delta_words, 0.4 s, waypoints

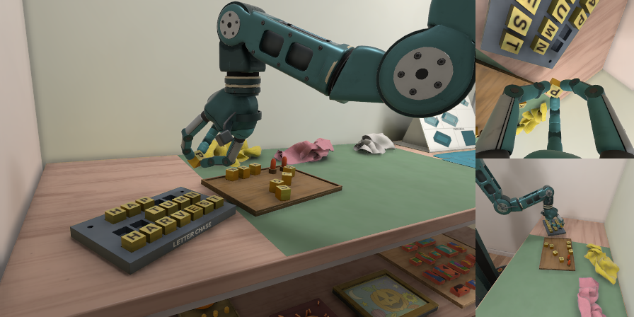R -64 149 562, -50 78 37, -68 -63 39, 21, tips 0 -17 151, 17 10 153, -17 10 153. Camera 248, 1 26 96, 100 -6 0

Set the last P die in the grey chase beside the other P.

R left 15 down 1 near 13 tipaway 7 ccw 15 tipright 8 close 15t500504499i485497494m515496493
